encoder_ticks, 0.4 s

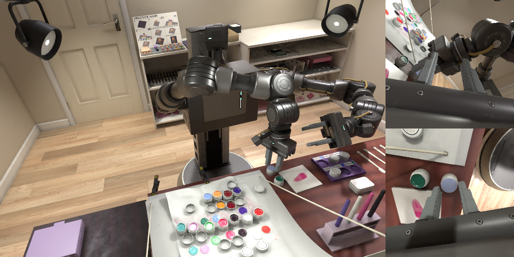R joints 127 -9 -113 81 -70 39 68, 509 30 31, 2 -4 -100, -94 -35 0, 31. L joints 84 53 -77 103 -11 42 133, 538 125 151, -3 -100 0, -70 2 71, 41. Torso joints 401. Base. Camera 1029 -355 623, -81 17 -57, 26 96 -8
3490,1945,761,2964,1253,2495,2824,31,3003,2652,1177,3217,1928,2530,3561,41,401,0,0,2048

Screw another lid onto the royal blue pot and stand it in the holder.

3498,1944,761,2958,1249,2505,2817,31,3003,2652,1177,3218,1928,2530,3561,41,401,0,0,2048
